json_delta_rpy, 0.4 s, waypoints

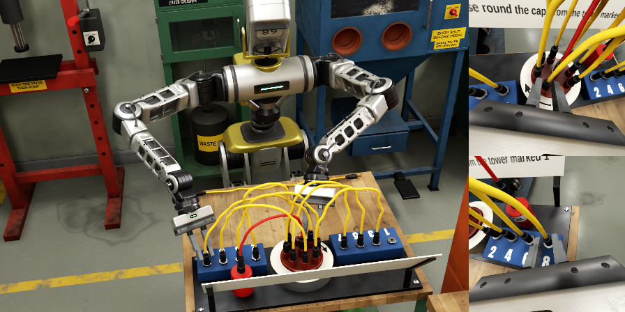R 607 -311 84, 68 19 -71, 27 -96 0, 21. L 619 -20 112, 64 -29 -71, -41 -91 0, 21. Base. Camera 1681 -372 1168, -80 12 -58, 19 98 -6

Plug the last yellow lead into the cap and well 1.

{"right": {"position": {"x": -103.7, "y": -12.7, "z": 16.3}, "rotation": {"roll": -11.5, "pitch": 10.8, "yaw": 7.6}, "grip": 0.18}, "left": {"position": {"x": -96.7, "y": 49.9, "z": 13.2}, "rotation": {"roll": 12.7, "pitch": 8.7, "yaw": -8.2}}}
